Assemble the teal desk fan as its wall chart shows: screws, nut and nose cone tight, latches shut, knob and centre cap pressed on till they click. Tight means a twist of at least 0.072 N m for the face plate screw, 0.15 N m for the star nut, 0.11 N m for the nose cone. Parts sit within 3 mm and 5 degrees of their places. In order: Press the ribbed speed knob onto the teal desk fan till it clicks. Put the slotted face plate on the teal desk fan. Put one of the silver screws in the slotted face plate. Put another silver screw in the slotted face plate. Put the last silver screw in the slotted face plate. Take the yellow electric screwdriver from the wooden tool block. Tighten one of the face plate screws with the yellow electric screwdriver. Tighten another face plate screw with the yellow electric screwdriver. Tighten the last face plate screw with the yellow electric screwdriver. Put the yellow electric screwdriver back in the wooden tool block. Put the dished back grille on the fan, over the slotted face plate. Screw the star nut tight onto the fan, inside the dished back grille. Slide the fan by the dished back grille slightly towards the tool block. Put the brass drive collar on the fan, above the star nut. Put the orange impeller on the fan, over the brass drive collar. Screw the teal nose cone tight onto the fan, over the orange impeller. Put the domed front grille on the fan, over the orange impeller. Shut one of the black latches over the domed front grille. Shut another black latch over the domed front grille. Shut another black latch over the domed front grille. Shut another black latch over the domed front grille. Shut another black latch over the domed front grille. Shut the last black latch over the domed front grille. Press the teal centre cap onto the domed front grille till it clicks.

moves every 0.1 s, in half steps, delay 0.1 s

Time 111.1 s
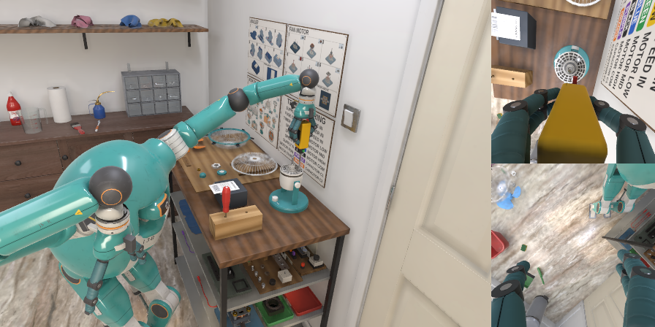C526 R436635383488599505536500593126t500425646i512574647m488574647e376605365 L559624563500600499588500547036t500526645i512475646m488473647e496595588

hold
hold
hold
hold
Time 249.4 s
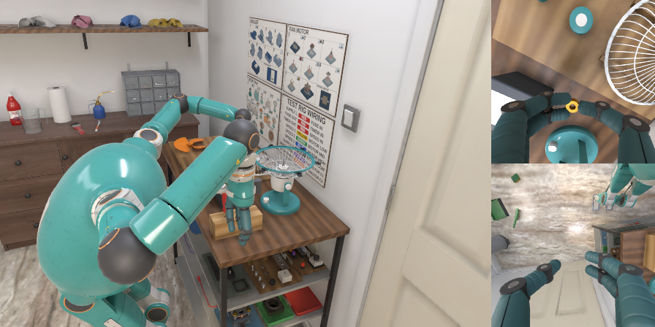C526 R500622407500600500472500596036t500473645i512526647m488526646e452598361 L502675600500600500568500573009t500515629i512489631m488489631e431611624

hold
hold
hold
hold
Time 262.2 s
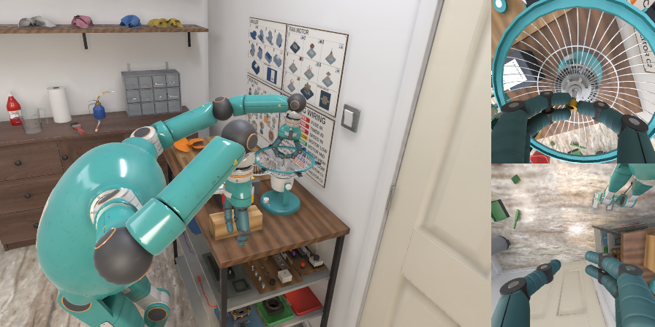C526 R499621407500600500472500596036t500473645i512526647m488526646e452597361 L544646564489599501599511492006t500513629i512489630m488490630e480603583

hold
L501504498
L503504499
hold
L504504501
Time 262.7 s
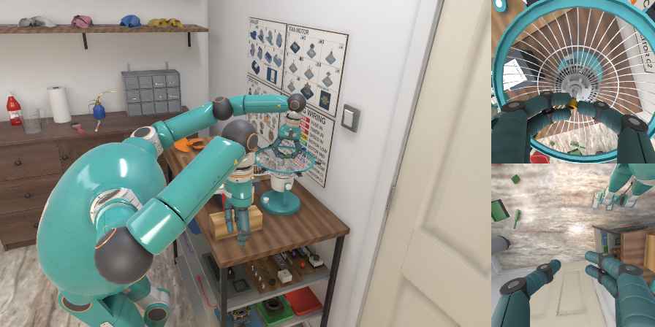C526 R499621407500600500472500596036t500473645i512526647m488526646e452597361 L544646564489599501599511492006t500513629i512489630m488490630e480603583

hold
hold
L501506503
hold
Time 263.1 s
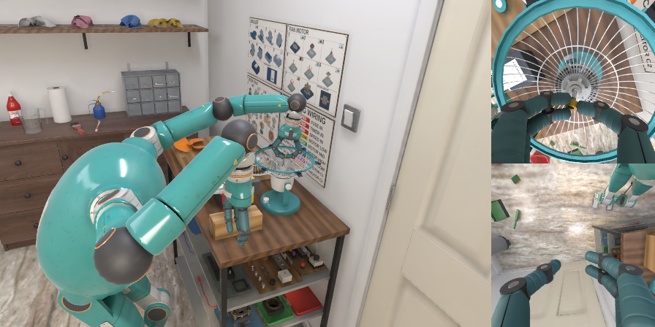C526 R499621407500600500472500596036t500473645i512526647m488526646e452597361 L544646564489599501599511492006t500513629i512489630m488490630e480603583

L499504502
L500504500
L501504498
L503504499
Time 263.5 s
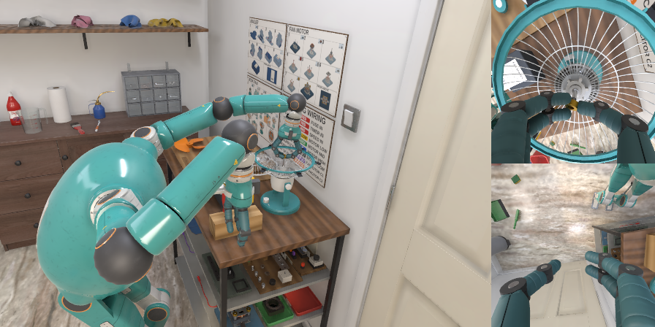C526 R499622407500600500472500596036t500473645i512526647m488526646e452597361 L544646564489599501599511492006t500513629i512489630m488490630e480603583

L504504500
hold
hold
hold
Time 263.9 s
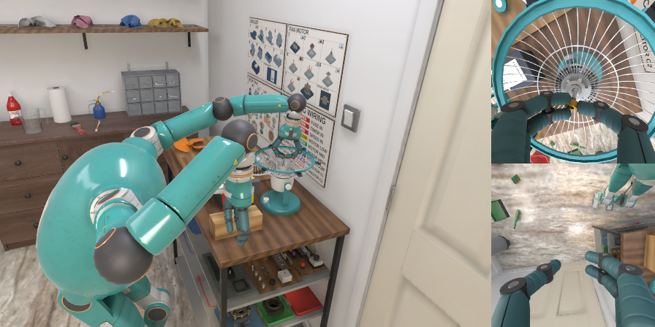C526 R499621407500600500472500596036t500473645i512526647m488526646e452597361 L544646564489599501599511492006t500513629i512489630m488490630e480603582

L504504501
L503504503
hold
L501504503
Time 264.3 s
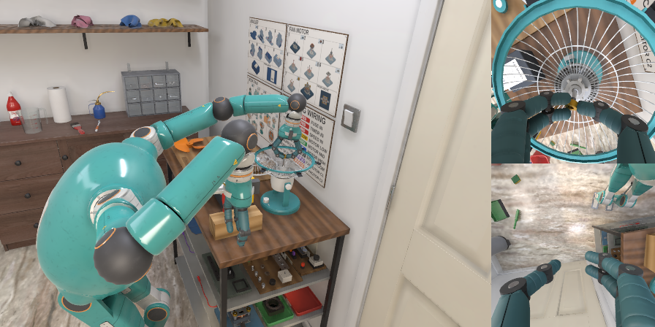C526 R499622407500600500472500596036t500473645i512526647m488526646e452597361 L544646564489599501599511492006t500513629i512489630m488490630e480603582

L499504502
hold
L500504500
hold
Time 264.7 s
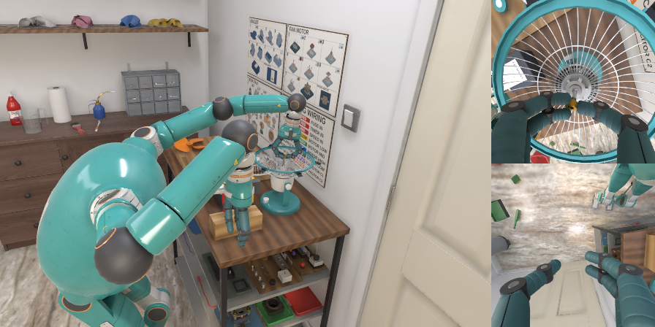C526 R499622407500600500472500596036t500473645i512526647m488526646e452597361 L544646564489599501599511492006t500513629i512489630m488491630e480603583

L501504498
L503504499
hold
L504504500
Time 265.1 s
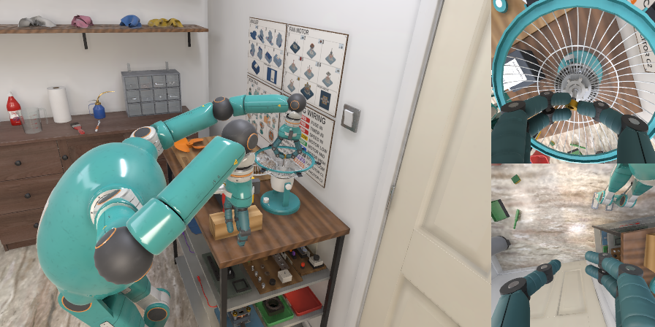C526 R499621407500600500472500596036t500473645i512526647m488526646e452597361 L544646564489599501599511492006t500513629i512489630m488491630e480603583

L506504502
hold
L503504503t500499499
L500504504
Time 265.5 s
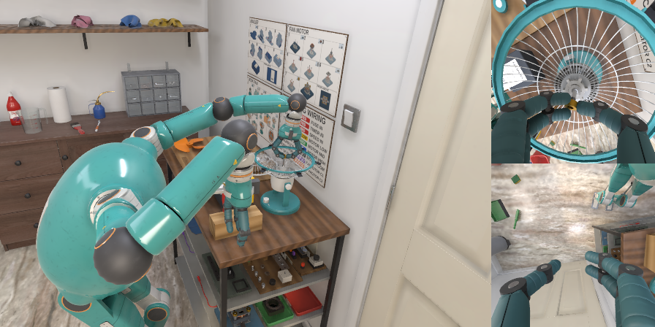C526 R499621407500600500472500596036t500473645i512526647m488526646e452597361 L544646564489599501599511492006t500513629i512489630m488490630e480603582

hold
L499504502
hold
L500504500
